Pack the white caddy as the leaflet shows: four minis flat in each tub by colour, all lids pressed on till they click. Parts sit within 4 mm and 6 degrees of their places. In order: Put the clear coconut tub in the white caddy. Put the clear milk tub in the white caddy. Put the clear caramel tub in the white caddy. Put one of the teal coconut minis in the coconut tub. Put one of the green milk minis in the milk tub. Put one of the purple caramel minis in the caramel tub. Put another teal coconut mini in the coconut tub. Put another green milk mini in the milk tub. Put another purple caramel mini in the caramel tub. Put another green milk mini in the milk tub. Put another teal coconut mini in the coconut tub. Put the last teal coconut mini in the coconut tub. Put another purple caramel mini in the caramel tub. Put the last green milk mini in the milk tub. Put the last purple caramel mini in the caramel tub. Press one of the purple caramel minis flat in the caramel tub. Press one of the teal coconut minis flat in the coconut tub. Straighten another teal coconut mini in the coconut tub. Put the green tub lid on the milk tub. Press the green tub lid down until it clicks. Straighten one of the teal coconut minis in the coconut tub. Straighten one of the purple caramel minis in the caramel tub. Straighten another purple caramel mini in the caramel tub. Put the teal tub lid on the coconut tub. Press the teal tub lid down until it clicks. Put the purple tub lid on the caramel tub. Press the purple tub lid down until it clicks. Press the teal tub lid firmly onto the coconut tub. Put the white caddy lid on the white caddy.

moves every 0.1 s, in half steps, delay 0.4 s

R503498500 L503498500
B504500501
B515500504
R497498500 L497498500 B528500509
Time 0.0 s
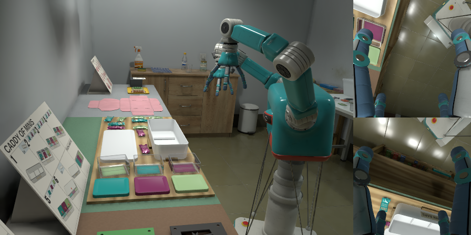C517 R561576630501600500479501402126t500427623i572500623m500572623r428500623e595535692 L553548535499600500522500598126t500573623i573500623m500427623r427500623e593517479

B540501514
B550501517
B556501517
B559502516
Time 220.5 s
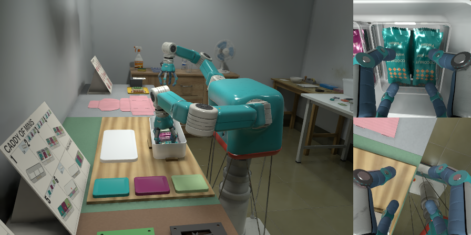C517 R491580689500600500596500473063t500461623i538500623m500538623r461500623e547547731 L495615542513599511579496439064t500539623i539500623m500461623r461500623e525567473

L506498506
L504498504
hold
L500492500
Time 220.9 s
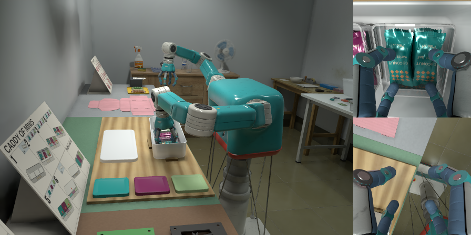C517 R491580689500600500596500473063t500461623i538500623m500538623r461500623e547547731 L496615543513599511579496439064t500539623i539500623m500461623r461500623e524567473

L499482499r501500500
L500472497499500501500
L506468497494500506500
L511466497493500510500
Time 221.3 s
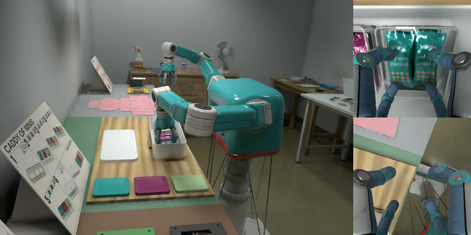C517 R491580689500600500596500473063t500461623i538500623m500538623r461500623e547547731 L496615544513599511579496438064t500539623i539500623m500461623r461500623e524567474

L513464499492500511500
L510474499493500507500e504474501
L504486499
hold
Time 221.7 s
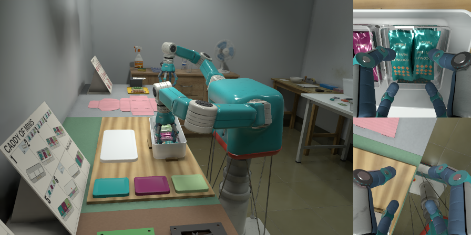C517 R491580689500600500596500473063t500461623i538500623m500538623r461500623e547547731 L497610543510599508579497439064t500539623i539500623m500461623r461500623e524564474

hold
hold
L497492531
L493486564
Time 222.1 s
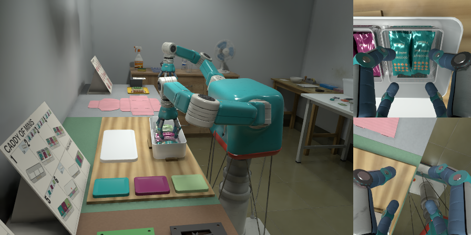C517 R491580689500600500596500473063t500461623i538500623m500538623r461500623e547547731 L498606543506600505579498439064t500539623i539500623m500461623r462500623e525559474

L489488593
L487492606501500501500
L490498592
L493500566
L497500537
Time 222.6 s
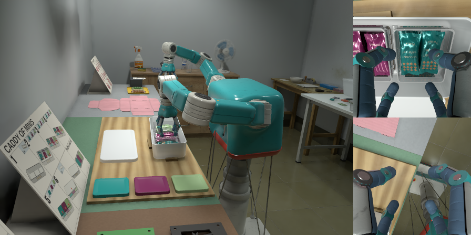C517 R491580689500600500596500473063t500461623i538500623m500538623r461500623e547547731 L497604549506600505579498439064t500539623i539500623m500461623r462500623e521559479

hold
hold
hold
hold
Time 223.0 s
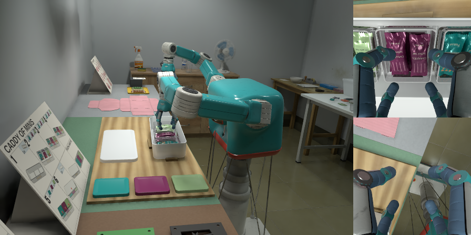C517 R491580689500600500596500473063t500461623i538500623m500538623r461500623e547547731 L495604569506600505579499439064t500539623i539500623m500461623r462500623e513559496

L503508494
L504518490499502501500t500496499i494500499m500506499r506500499
L503524489t500498500i498500500m500502500r502500500
L503522492500500500500t500496499i495500499m500505499r505500499e503508489
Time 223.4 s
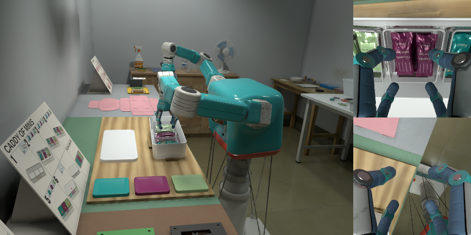C517 R491580689500600500596500473063t500461623i538500623m500538623r461500623e547547731 L495604570505600505579499439064t500539623i539500623m500461623r462500623e512559498

L503520494t500500501i501500501m500499501r499500501
L503518500r499500500
L503518500
L503516500
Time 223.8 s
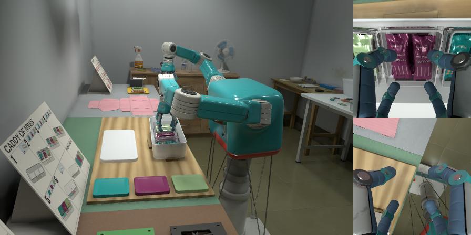C517 R491580689500600500596500473063t500461623i538500623m500538623r461500623e547547731 L495608569505600505578499438059t500537623i536500623m500464622r465500623e512561496

L501508499r499500500
L503500497
L503498494
L503498494
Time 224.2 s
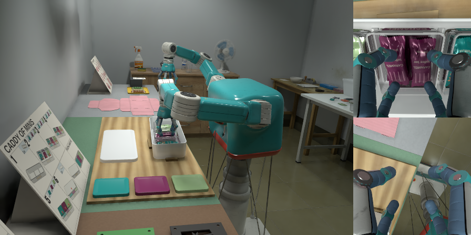C517 R491580689500600500596500473063t500461623i538500623m500538623r461500623e547547731 L496613568505600505579499438060t500537623i537500623m500463623r464500623e512563495

L501498496
L501498496
hold
L501494499
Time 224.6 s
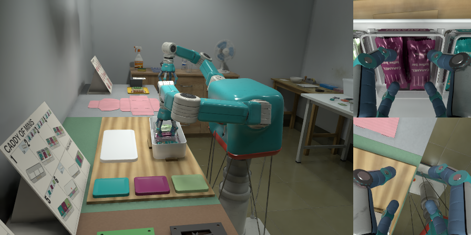C517 R491580689500600500596500473063t500461623i538500623m500538623r461500623e547547731 L496614567505600505579499438060t500537624i537500623m500463623r464500623e513564494

L500484503
L499472507
L497458514
L496450516
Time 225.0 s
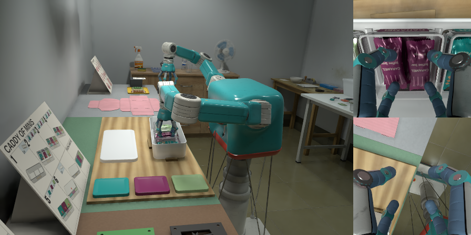C517 R491580689500600500596500473063t500461623i538500623m500538623r461500623e547547731 L496614566505600505579499438060t500537624i537500623m500463623r464500623e513564494

L499464510
hold
hold
L501498501
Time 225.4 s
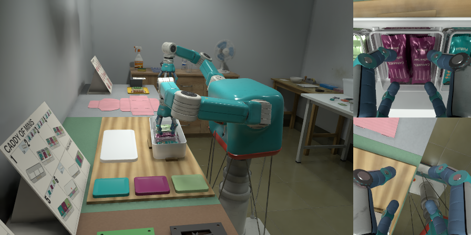C517 R491580689500600500596500473063t500461623i538500623m500538623r461500623e547547731 L495609568505600505579499438060t500536624i537500623m500463623r463500623e513561495

Lt500501500
Lt500512502i511500502m500489502r489500502
Lt500535499i535500499m500465499r465500499
Lt500553488i554500488m500447488r446500488
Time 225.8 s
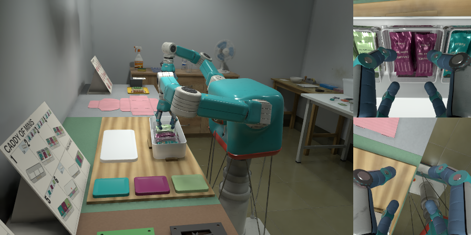C517 R491580689500600500596500473063t500461623i538500623m500538623r461500623e547547731 L495605569505600505579499438060t500536624i537500623m500463623r463500623e512559497

Lt500551479i553500479m500447479r444500477
Lt500536477i537500477m500461475r463500478
Lt500519484i521500482m500478482r481500485
Li510500489r492500490
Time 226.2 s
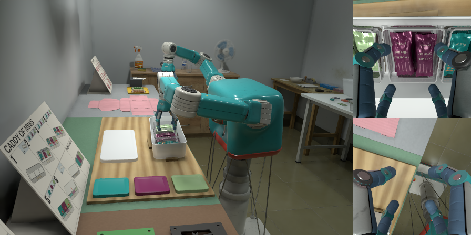C517 R491580689500600500596500473063t500461623i538500623m500538623r461500623e547547731 L495605569505600505579499438100t500558625i556500626m500444626r445500625e512559497

Lt500503496
L503496494500498500500t500499502i496500504m500504505r503500503
L508490472499484499500t500489509i489500510m500512510r510500509
L516484445499468499500i490500508r509500507
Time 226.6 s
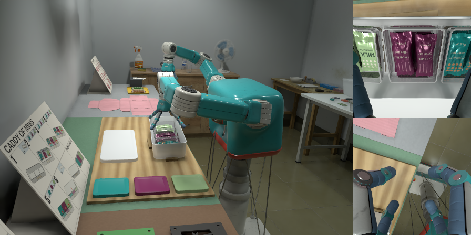C517 R491580689500600500596500473063t500461623i538500623m500538623r461500623e547547731 L495605569505600505579499438126t500603601i601500604m500398603r399500604e512559497

L523486412499458499500t500489508i495500503m500511508r505500503
L530492388497452497500t500491506i500500499m500505503r500500499e562484401
L534498376496442496500t500493506i503500497m500505503r498500497
L537500376494434497500t500496504i515500486m500504503r486500486
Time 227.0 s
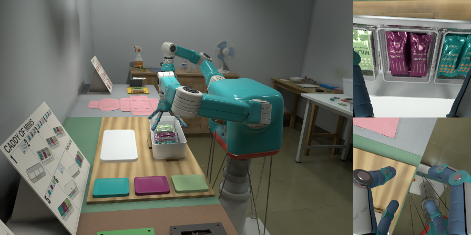C517 R491580689500600500596500473063t500461623i538500623m500538623r461500623e547547731 L496604565505600505584498445126t500598606i595500609m500403608r404500609e513558494

L538496380492426503500t500499501i512500489m500503502r488500489
L541490383489420506500t500495503i505500496m500509506r495500496
L541490383490420504500t500499501m500501501r499500499
L537494378494422503500t500499500i489500507r508500505
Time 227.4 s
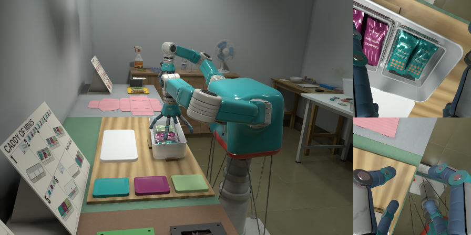C517 R491580689500600500596500473063t500461623i538500623m500538623r461500623e547547731 L502603540505600505598496483126t500588614i590500614m500412613r410500614e526555474

L534500376497426500500i491500506r508500505
L534510378499436499500i491500506r509500506
L530528394499448499500t500498501i502500499m500503501r498500499
L524544414499460499500t500495503i499500501m500508504r501500501
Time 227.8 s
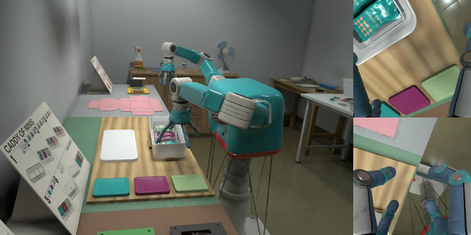C517 R491580689500600500596500473063t500461623i538500623m500538623r461500623e547547731 L509602514500600500591500542126t500585616i598500607m500416617r402500607e549553456

L516552445500478500500t500501500i498500501m500499499r503500501
L507550473499492501500t500502499i497500501r503500501
L503530492i498500501r503500501
Lt500501500i497500502m500499500r501500501
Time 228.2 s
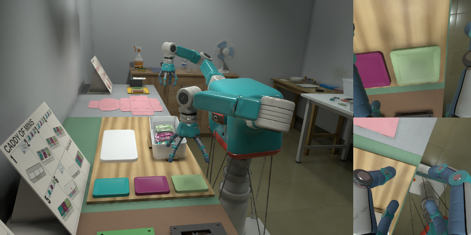C517 R491580689500600500596500473063t500461623i538500623m500538623r461500623e547547731 L516607489500600500563500578126t500584615i591500612m500416616r408500612e574552448

L501498501t500501500m500499500r503500502
Lr502500502
L501498499
L506508492
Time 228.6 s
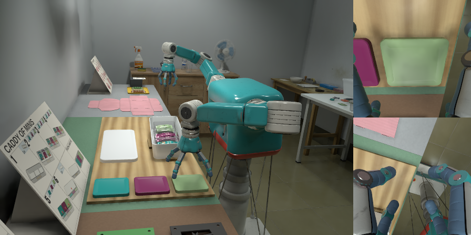C517 R491580689500600500596500473063t500461623i538500623m500538623r461500623e547547731 L517616483500600500557500582126t500585615i588500613m500415615r412500613e579553447

L508520486500498500500
L510528484
L507532487
L506530494
L501524499
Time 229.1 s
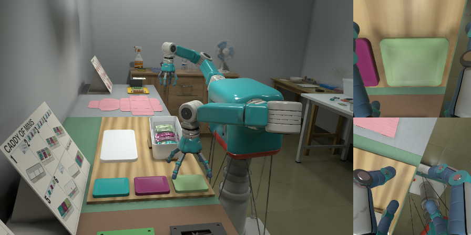C517 R491580689500600500596500473063t500461623i538500623m500538623r461500623e547547731 L517617482500600500558500582126t500586615i585500615m500414615r414500615e580553447

L501520501
L500518500
L503510500
hold
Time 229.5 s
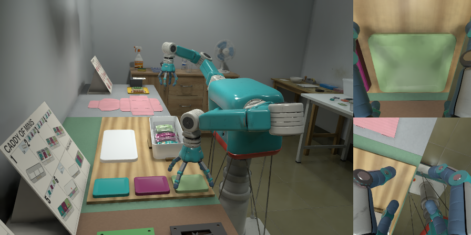C517 R491580689500600500596500473063t500461623i538500623m500538623r461500623e547547731 L518623480500600500557500582126t500586615i585500615m500414615r414500615e581555446

hold
hold
Lt500489507i492500506m500511507r509500506
Lt500486508i488500508m500514508r513500508
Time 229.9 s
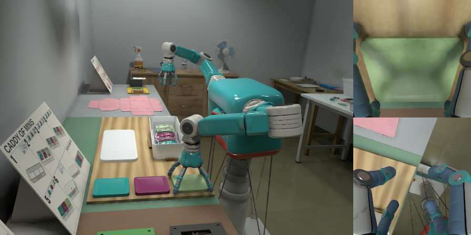C517 R491580689500600500596500473063t500461623i538500623m500538623r461500623e547547731 L518628480500600500557500582126t500586615i585500615m500414615r414500615e580556446

Li487500507m500513507r513500507
L500498500t500500499i492500504m500502500r501500500
Lt500498500m500508503r506500502
Lt500494502i489500504m500514505r512500505
Lt500489504i484500505m500518507r518500507
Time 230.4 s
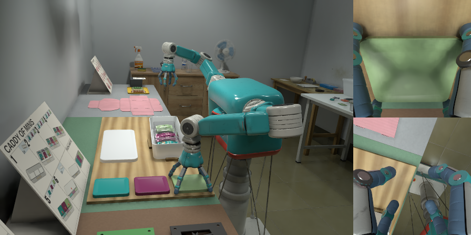C517 R491580689500600500596500473063t500461623i538500623m500538623r461500623e547547731 L519628480500600500557500582126t500579620i581500619m500419619r419500619e581556446

hold
L501484501
L500456503i486500505
L499432507
L496420518
L492420534501492499500e483482506
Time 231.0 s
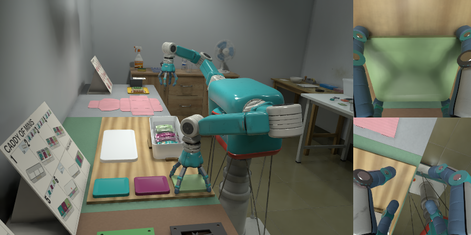C517 R491580689500600500596500473063t500461623i538500623m500538623r461500623e547547731 L518627480500600500557500582126t500578620i577500620m500422620r421500620e581556446

L487426552501480499500
L482440575500460500500
L477460596500436500500
L475476607500422500500
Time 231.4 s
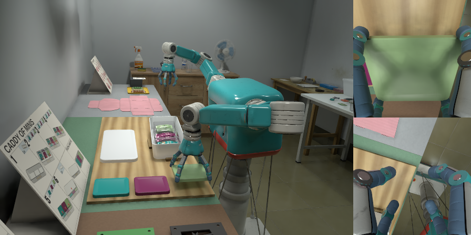C517 R491580689500600500596500473063t500461623i538500623m500538623r461500623e547547731 L518615482500600500557501582126t500578620i577500620m500422620r421500620e581553447

L476488609500416500500i487501505m499517506e398492534
L475498605501414499500m498517506e402490541
L473502598504416493500t499490504m498516506e408492547
L473504592506416492500t499490504i487501505m498516506r516501506e418492551
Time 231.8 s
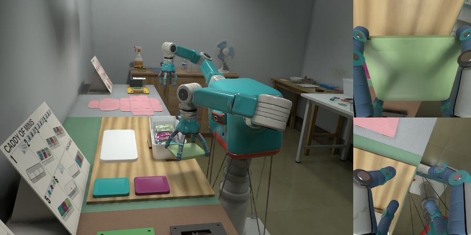C517 R491580689500600500596500473063t500461623i538500623m500538623r461500623e547547731 L515602498500600500530500595126t500578620i577500620m500422620r421500620e569551449

L475502588503416492500t499489504i487501505m498516506r516501506
L477498588501416493500t499489504i487501505m498516506r516501506
L479496589499416496500t499489504i487501505m498516506r516501506
L480494591496418496500t499489504i488501505m498517506r516501506
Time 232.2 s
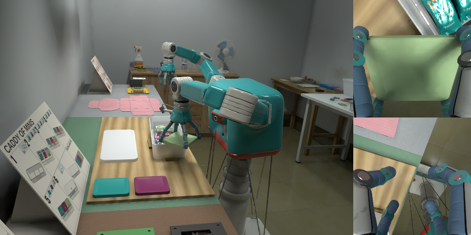C517 R491580689500600500596500473063t500461623i538500623m500538623r461500623e547547731 L509602521503600501468500595126t500578620i577500620m500422620r422500620e547549458

L480494593496416496500t499489504i488501505m498517506r516501506e448472578
L479494595494416497500t499489504i488501505m498517506r515501506
L479492595494418497500t499489505i488501505m498516506r515501506
L477492602496418496500t499489505i488501505m498516506r516501506
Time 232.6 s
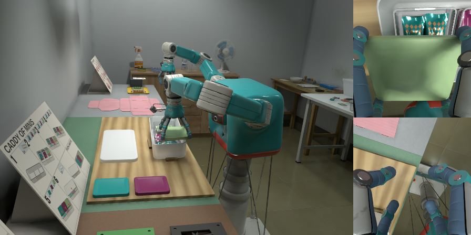C517 R491580689500600500596500473063t500461623i538500623m500538623r461500623e547547731 L504602540506600505418502557126t500578620i577500620m500422620r422500620e531547471

L476494606497424497500t499489504i488501504m498516506r516501506
L476494615497430497500t499489504i488501504m498516506r516501506
L475496619496436499500t499489504i489501504m498517506r516501506
L477502605496442499500t499489504i489501504m497517506r516501506
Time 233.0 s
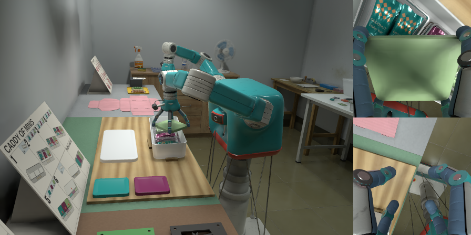C517 R491580689500600500596500473063t500461623i538500623m500538623r461500623e547547731 L500601561506600504400506497126t500578620i577500621m500422620r421500620e521541491

L483510579499448499500t499489504i489501504m497517506r516501505
L492510548500464500500t499489504i489501504m497517506r516501506
L497504520500484500500t499488504i489501504m497517506r515501505
Lt499488504i489501504m497517506r515501505
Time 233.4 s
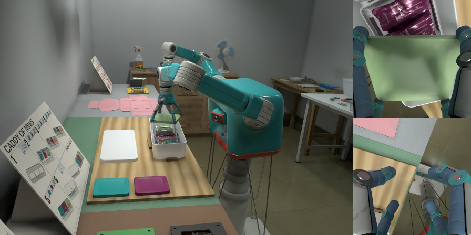C517 R491580689500600500596500473063t500461623i538500623m500538623r461500623e547547731 L494601586506600504416507446126t500578620i577500621m500422620r421500620e515538515

Lt499488504i489501504m497517506r515501506
Lt499488504i489501504m497517506r515501506
Lt499488504i489501504m497517506r515501506
L501496499t499488504i490501504m497517506r516501506
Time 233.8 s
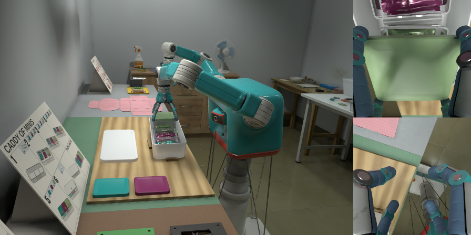C517 R491580689500600500596500473063t500461623i538500623m500538623r461500623e547547731 L492603598506600505434507425126t500578620i577500620m500422620r422500620e514539528

L500498492t499488505i490501504m497517506r516501506
L501498484t499488505i490501504m497517506r516501506
L501498482t499488505i490501504m497517506r516501506
L500498483t499488504i490501504m497517506r515501505
